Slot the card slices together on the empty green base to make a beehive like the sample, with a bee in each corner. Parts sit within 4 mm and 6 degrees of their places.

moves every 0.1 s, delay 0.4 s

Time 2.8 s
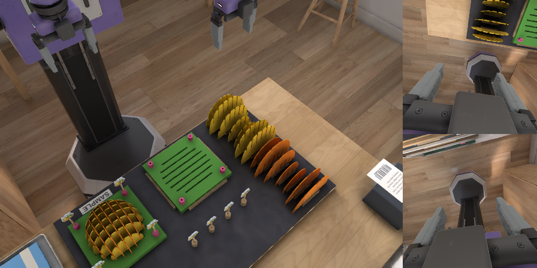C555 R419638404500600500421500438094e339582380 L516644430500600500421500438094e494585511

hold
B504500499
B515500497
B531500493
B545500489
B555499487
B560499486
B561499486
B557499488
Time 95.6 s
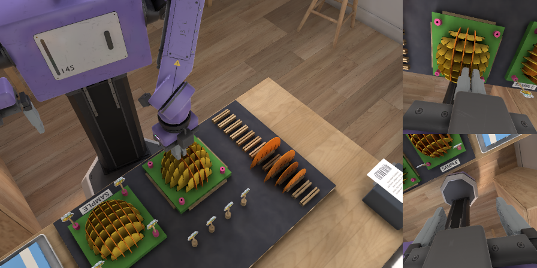C555 R401638348500600500410500455094e318594356 L481677361500600500423500436007e495570426

L528497506500522500500e530509512
L534499511500522500500e531510517
L538500514500522500500e531511521
L541501517500522500500e530513524
L542500517500522499500e530514525
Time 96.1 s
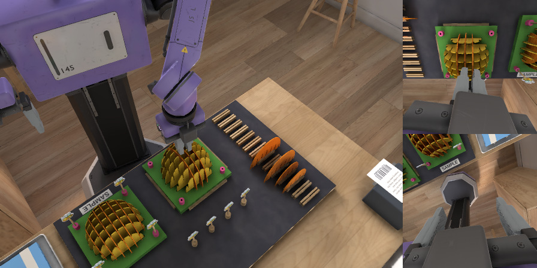C555 R401638348500600500410500455094e318594356 L487668360500600500409500457012e503571432

L542500518500522499500
L543500518500522499500
L543500519500522500500
L542500518500522500500
L541500517501522500500e522521525
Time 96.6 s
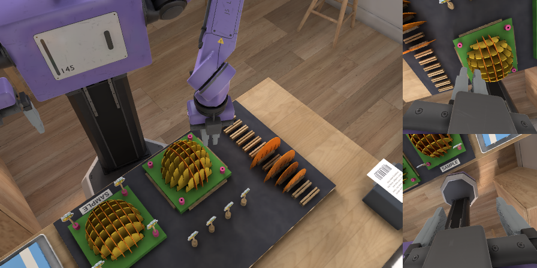C555 R401638348500600500410500455094e318595356 L502668366500600499401500487012e514576440

L539500515501522499500e520522523
L538501514501522499500
L535502512500522499500
L530504508500522500500
L525506504500522500500
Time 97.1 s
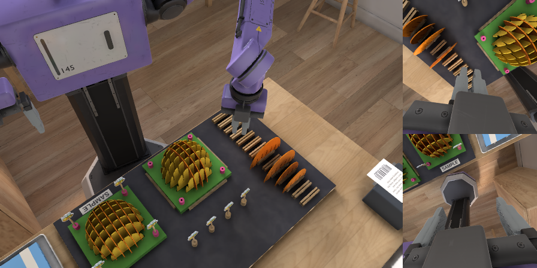C555 R401638348500600500410500455094e318595356 L522668375499600499403499524012e527586455

L519511499500522500500
L514516494500522499500
L510520492500520499500
L507523492500518499500
L505522494500513500500
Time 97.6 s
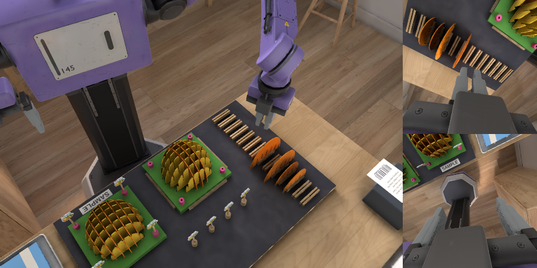C555 R401638348500600500410500455094e318595356 L535669379499600500415500552012e532593460

L503519496499508500500
L501513498e504508497
Le503506500
L499503500500500500500
hold
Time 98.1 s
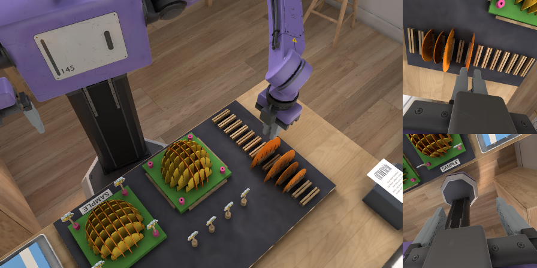C555 R401638348500600500410500455094e318595356 L540679376500600500434500576012e536599455

L500500500
hold
L500502500
L500507501
L500511501
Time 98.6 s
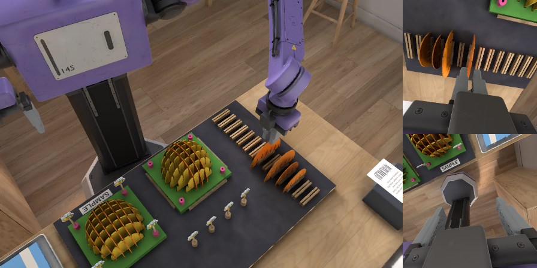C555 R401638348500600500410500455094e318595356 L540682375500600500436500577012e536600455

L500512501
L500510500
L500507500
hold
hold
hold
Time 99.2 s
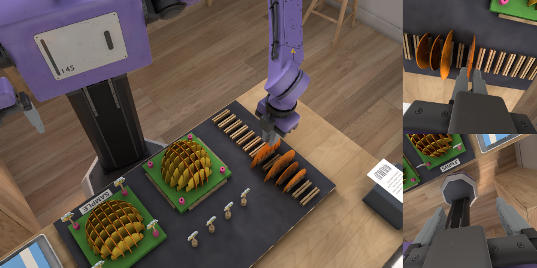C555 R401638348500600500410500455094e318595356 L540685376500600500436500577012e537601454

L500500500500500500488
hold
hold
hold
L500496500
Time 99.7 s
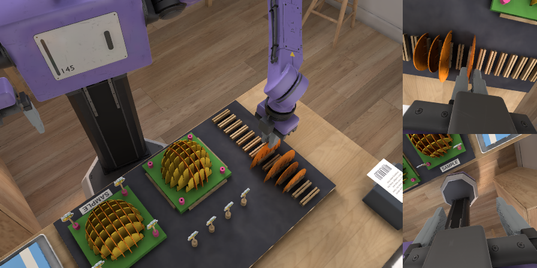C555 R401638348500600500410500455094e318595356 L540686376500600500436500577012e537601454

L500488500
L499474501500499500500
L499458502500497500500
L494449502500492500500e491482510
L487450501500486500500e489479507
L480457499501481500500e486476502
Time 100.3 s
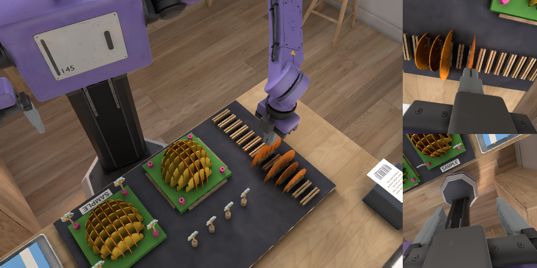C555 R401638348500600500410500455094e318595356 L540683376500600500435500576001e536600455

L475466497501478500500e484475498
L473472496501476500500
L472477495500476500500
L472480495500476500500
L471483495500476500500
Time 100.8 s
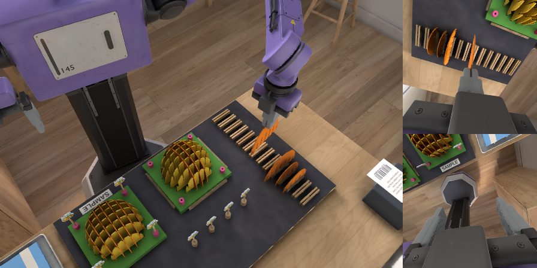C555 R401638348500600500410500455094e319594356 L536664376500600500423500564001e533593458

L471486495500476500500
L471489494500477501500
L471492494500477501500e482484492
L471494494500477501500e482485491
L472497495500476500500e481485491
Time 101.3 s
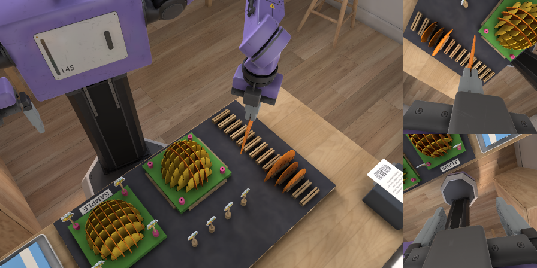C555 R401638348500600500410500455094e319594356 L522654373501600500404501528001e522580455

L472499495500476500500
L472500495500477500500
L472499495500477500500
L473500496500477500500
L474501497500476501500
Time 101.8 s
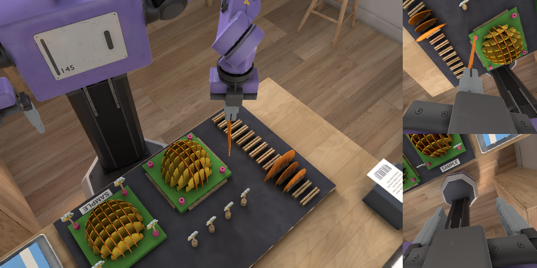C555 R401638348500600500410500455094e319594356 L511652371500600500400500496001e515574452

L475504498499477501500
L477506499499477501500
L481509501500479500500
L486512503500481500500e486495495
L491514503500486500500
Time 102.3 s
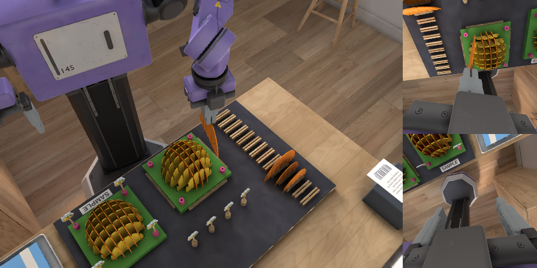C555 R401638348500600500410500455094e319594356 L499652369500600500408500461001e504568448

L496515503
L499513502500497500500
L500508501
hold
hold
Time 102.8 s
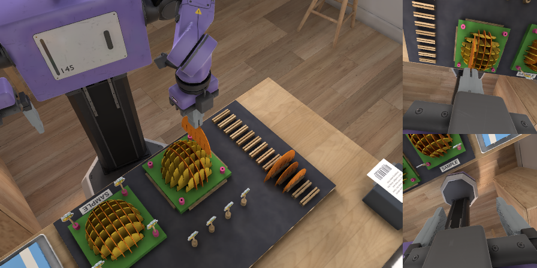C555 R401638348500600500410500455094e319594356 L492657370500600500423500437001e497564445

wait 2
L500502500
L500505500
L500509500
L500513500
L500518500
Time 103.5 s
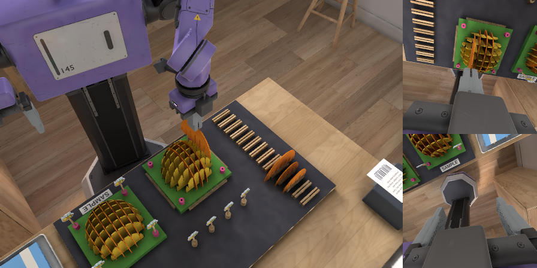C555 R401638348500600500410500455094e318594356 L491660370500600500423500436001e496565444

L500522500
L500525500
L501526500
L500527500
L500525500
